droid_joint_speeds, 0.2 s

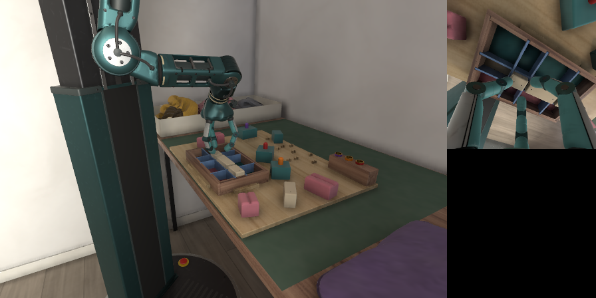R joints -53 -21 107 40 -87 87, 124 176 83, 0 0 -100, 80 -60 0, 38, tips 0 -27 152, 23 13 152, -24 14 152. Torso joints 825. Base. Camera 488 -470 374, -44 82 -37, 89 46 -2

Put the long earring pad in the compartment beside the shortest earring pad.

[1.00, 0.14, 0.04, -0.02, -0.49, -0.32, 0.72, 0.000, 0.000, 0.000, 0.000, 0.000, 0.000, 0.000, 0.000, 0.000, 0.000, 0.000, 0.000, 0.00]
